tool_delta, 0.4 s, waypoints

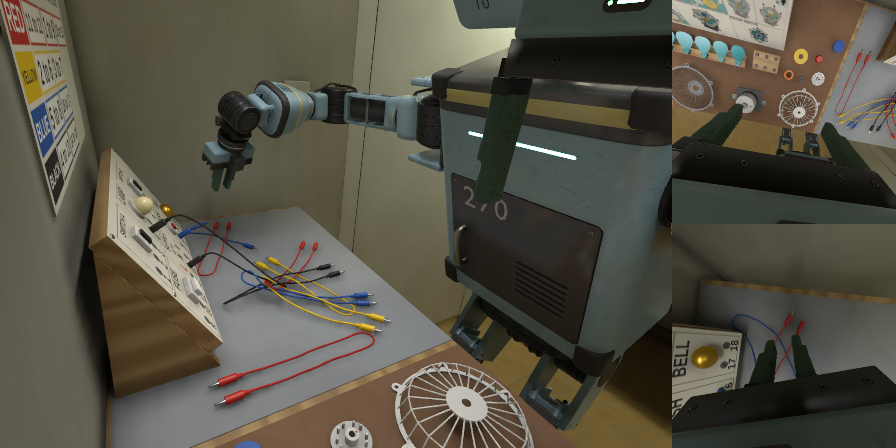R -272 297 869, -32 91 28, 65 0 76, 22. L 147 71 195, 0 100 0, -48 0 88, 110. Base. Camera 441, 3 41 91, 100 -7 0

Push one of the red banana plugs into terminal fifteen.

R493528573472508554500 L500501500 B500500500
